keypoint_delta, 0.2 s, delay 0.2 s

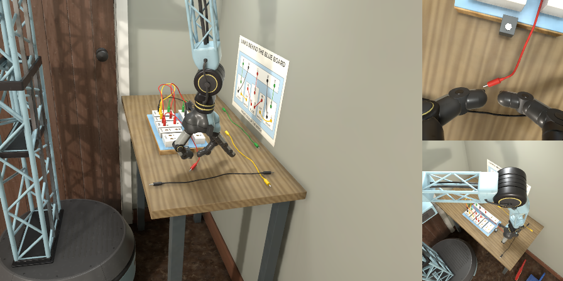R -8 563 1015, -10 99 12, 88 3 47, 14, tips 0 -20 157, 30 125 157, 0 17 160, -30 123 158. Camera 616, 4 44 90, 100 -8 0

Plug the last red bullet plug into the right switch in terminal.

R479509516529505503536501457t500500499m500500500r500502498
